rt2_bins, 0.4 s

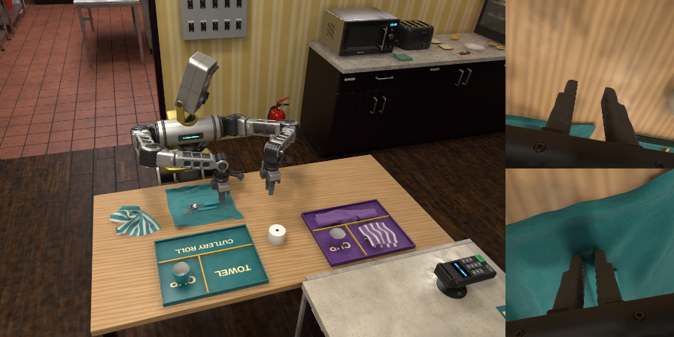R 387 82 24, 0 0 -100, 100 0 0, 13. L 466 276 107, -1 0 -100, 100 0 -1, 28. Base. Camera 1707 -229 1178, -77 26 -58, 29 95 4

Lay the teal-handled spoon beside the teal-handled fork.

0 128 128 124 128 128 128 235 128 128 128 128 128 128 189 128 128 128
